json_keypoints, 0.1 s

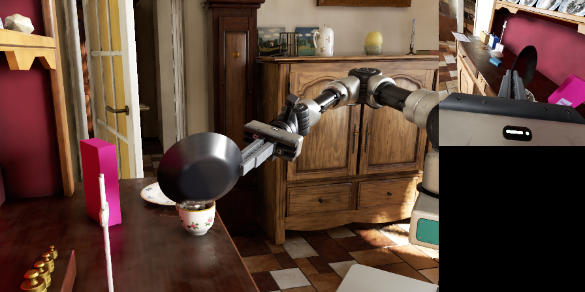R 383 375 148, 2 98 -19, 98 2 21, 7. Camera 13 1019 372, 53 -82 -24, -84 -54 -1
{"arm": {"points": [380.0, 257.0, 171.4, 369.5, 374.4, 145.5, 395.5, 375.0, 151.1]}}

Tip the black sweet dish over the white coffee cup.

{"arm": {"points": [386.1, 251.8, 168.2, 377.6, 370.5, 150.1, 397.4, 370.7, 153.2]}}
